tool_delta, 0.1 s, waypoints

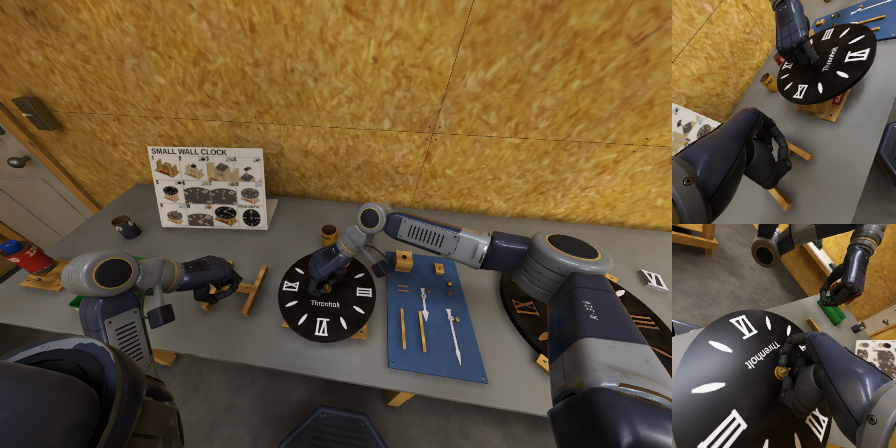R -25 528 297, -2 100 -2, -96 -2 -29, 1, tips 9 35 106, 26 58 109, 6 45 68, -10 41 62, -22 40 55. L -255 491 257, 0 100 0, -68 0 -73, 0, tips 16 -41 105, 19 -50 108, 7 -45 63, -10 -43 56, -22 -42 51. Base. Camera 635, 0 70 71, 100 0 0

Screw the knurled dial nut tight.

R500500501500499500499t510505496i494495496m500500500r500500500l500500501 L500500500500500499501t504483489i504516488m500500499r500500499l500500500 B500500500
